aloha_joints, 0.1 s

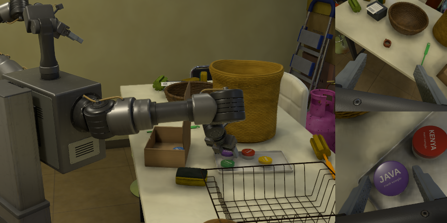R joints 104 52 -123 112 -35 -26 -55, 611 -317 27, 62 15 -77, 24 -97 0, 68. L joints 20 118 27 129 -60 18 -39, 424 402 420, 78 -17 -60, -21 -98 0, 78. Torso joints 721. Base. Camera -706 -1352 800, 65 68 -34, 72 -70 -2
[0.347, 2.059, 0.475, 2.258, -1.052, 0.314, -0.678, 0.71, 1.811, 0.912, -2.154, 1.947, -0.610, -0.449, -0.952, 0.62, 0.721, 0.000, 0.000, 0.000]

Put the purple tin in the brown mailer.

[0.346, 2.059, 0.475, 2.258, -1.051, 0.313, -0.678, 0.71, 1.810, 0.913, -2.154, 1.948, -0.610, -0.449, -0.952, 0.39, 0.721, 0.000, 0.000, 0.000]
